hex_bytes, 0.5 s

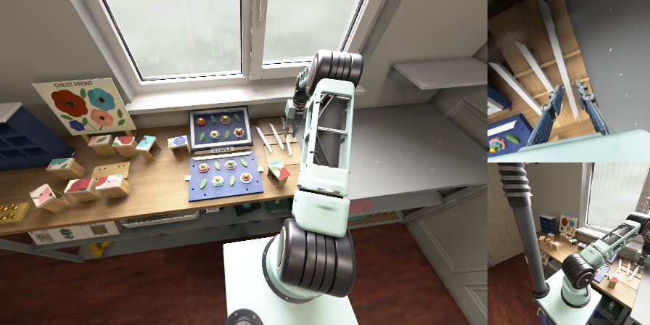R 242 666 671, -1 100 0, 100 1 2, 31. Base. Head -8 54. Camera 740, 0 81 59, 100 0 0

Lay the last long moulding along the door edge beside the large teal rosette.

80D80688C800800800C67800800800800800
